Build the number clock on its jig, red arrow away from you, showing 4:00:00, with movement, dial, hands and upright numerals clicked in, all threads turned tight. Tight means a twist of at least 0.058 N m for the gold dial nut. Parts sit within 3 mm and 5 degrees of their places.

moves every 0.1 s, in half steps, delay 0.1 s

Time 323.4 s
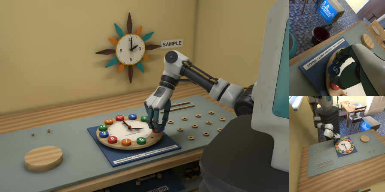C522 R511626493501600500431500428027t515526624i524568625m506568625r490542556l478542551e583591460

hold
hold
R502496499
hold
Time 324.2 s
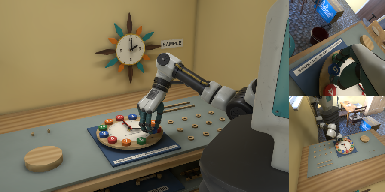C522 R507628491500600500433500426027t515526624i524568625m506568625r490542556l478542551e576591457

R501516496500498500500
R501508498
R501504498502500501500t500512498i500495499m500495498r499501499
R501504498
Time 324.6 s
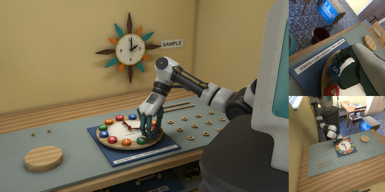C522 R507631491500600500434499425027t515526624i524568625m506568625r490542556l478542551e575591456

R501506496502500501500
hold
hold
hold
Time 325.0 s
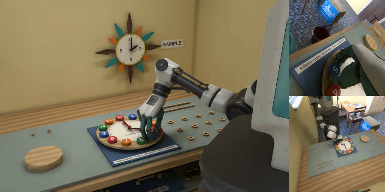C522 R507632491499600500434500425027t514526625i524568625m506568625r489543556l478542551e575592455

Rt501509498i499496499m500496498
Rt500503500i500499500m500498500
Rt500499500i500501500m500501500
Rt500497500i500503500m500503500
Rt500495500i500505500m500505500
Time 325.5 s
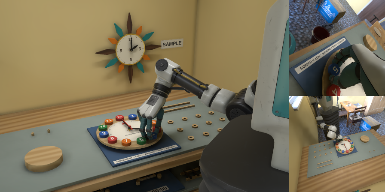C522 R507632491499600500434500425029t514525625i525569626m506569625r489543556l478542551e575592455

Rt501494500i500505500m500505500r500498503l501498502
Rt501497500i500503500l500499503
Ri499501500m500504500r500498507l501498506
Rr500500504
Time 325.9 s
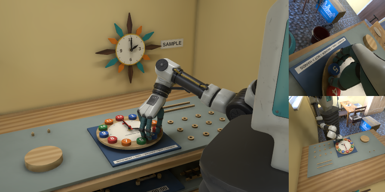C522 R507632492499600500434500425038t515520625i524574626m506572625r490541559l478540553e575592456

R499492496r500500503l500500502
R499486496m500504501r500500502l500500502
R501478498
R501476498m500499501r500500502
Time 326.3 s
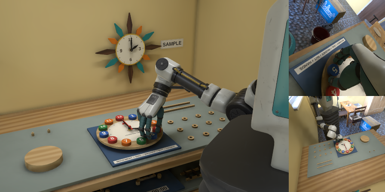C522 R507631491499600500434500425040t515520625i524574626m506576625r490541563l478540557e575592456

R501482498m500498500r500500502l501500501
Rm500497500l501500501
hold
R501496498r500499501l500500501
hold
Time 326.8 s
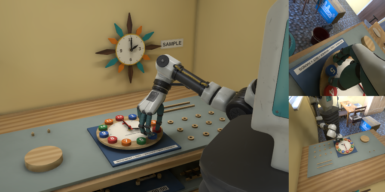C522 R507629491499600500434500425039t515520625i524574626m506573626r490541565l479539559e575591456

R507496504502500499500
R518494516508500494500
R523494521511500491500
R520494518508500492500
R510498509505500495500
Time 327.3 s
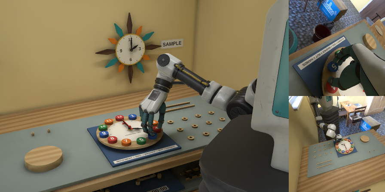C522 R510628494503600504434505425039t515520625i524574626m506573626r490540566l478539560e576591457

R505504504
R501504498
hold
R501498496500502500500
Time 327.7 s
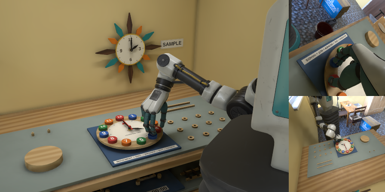C522 R511629496505600507434508425038t515520625i524574626m506573626r490540566l478539560e576591457

R501498496500508500500
R501498496500510500500
R501498496
R501504496
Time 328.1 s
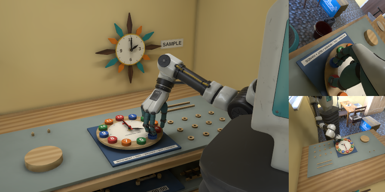C522 R511629496505600506431508428038t515520625i523573625m506573626r490540566l478539560e577591457

R501512498
R501520498m500501500
R502524499
R502526501
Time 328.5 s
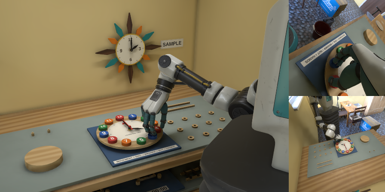C522 R511629496504600506431507428037t515520625i524572625m506571625r490540566l478539560e577591457

R504524501i501503501m500503501
R504510501m500504501
R504488501i501505502m500505501
R504478501
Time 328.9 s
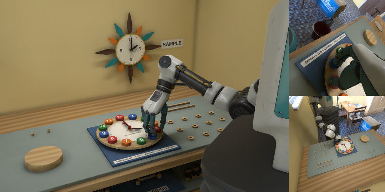C522 R511630495503600505431506428036t515520625i524571624m506571625r490540566l478539560e577591457

R501478498m500501501
Ri499499500m500499500
Ri499498499m500498500
hold
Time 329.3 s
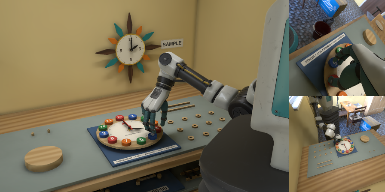C522 R511627496505600506431508428040t515520625i524575626m506575626r490540566l478539560e578591458

R504494499t500497500i500503500m500502500
R521480500m500503500
R541464501498502501500i500503500
R562454501495502505500
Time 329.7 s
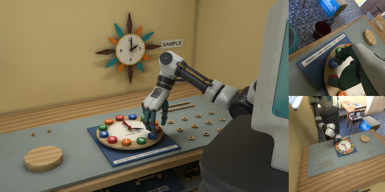C522 R512626496505600506431508428043t515518625i524576626m506576626r490540566l478539560e579591458

R576450503494500507500
R584450503494500507500
R580450504495500505500
R568458503495500505500
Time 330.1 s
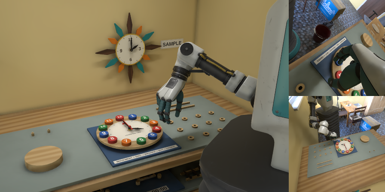C522 R526617497501600503430503429045t515517625i524577625m506577626r490540566l478539560e600586467

R550466500
R528480497
hold
hold
